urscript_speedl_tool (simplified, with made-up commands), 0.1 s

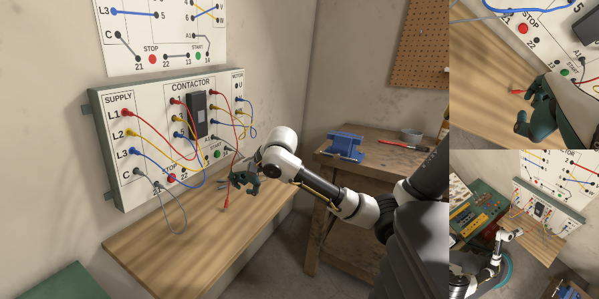R 54 426 634, 3 99 10, -77 -4 64, 11, tips 17 28 107, 18 66 108, 6 43 74, -10 40 66, -22 39 59. Base. Camera 549, -1 41 91, 100 2 0

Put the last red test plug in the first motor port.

speedl(in_tool([0.000, 0.095, 0.106, -0.07, -0.49, -0.44]), a=5)
rq_move(226)
set_thumb([0.000, 0.000, 0.000])
set_index([0.000, 0.000, 0.000])
set_middle([0.000, 0.000, 0.000])
set_ring([0.000, 0.000, 0.000])
set_little([0.000, 0.000, 0.000])
set_base([0.000, 0.000, 0.00])
